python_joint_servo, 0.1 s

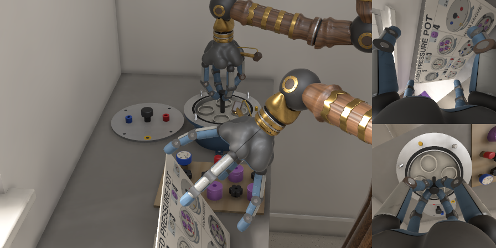R joints 19 -14 17 112 4 -99 -42, 346 -470 156, 0 0 -100, 99 11 0, 19, tips 0 -18 178, 19 0 178, 0 21 179, -20 0 178. L joints 77 48 -131 126 -2 -70 119, 556 149 291, 64 -9 -76, -54 -76 -36, 195, tips 0 110 179, 110 0 179, 0 -110 179, -110 0 179. Torso joints 630. Base. Camera 812 1158 1078, -18 -83 -52, -98 22 -2
right.servo_j([0.337, -0.248, 0.299, 1.955, 0.075, -1.721, -0.729])
right.gripper.move(0.019)
right.move_thumb(0.000, -0.018, 0.178)
right.move_index(0.019, 0.000, 0.178)
right.move_middle(0.000, 0.021, 0.179)
right.move_ring(-0.020, 0.000, 0.178)
left.servo_j([1.351, 0.833, -2.291, 2.201, -0.030, -1.215, 2.084])
left.gripper.move(0.195)
left.move_thumb(0.000, 0.110, 0.179)
left.move_index(0.110, 0.000, 0.179)
left.move_middle(0.000, -0.110, 0.179)
left.move_ring(-0.110, 0.000, 0.179)
torso.move(0.630)
base.move(0.000, 0.000, 0.000)

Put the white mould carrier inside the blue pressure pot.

right.servo_j([0.334, -0.252, 0.296, 1.897, 0.074, -1.657, -0.728])
right.gripper.move(0.004)
right.move_thumb(0.000, -0.005, 0.171)
right.move_index(0.001, 0.000, 0.167)
right.move_middle(0.000, 0.000, 0.167)
right.move_ring(0.000, 0.000, 0.167)
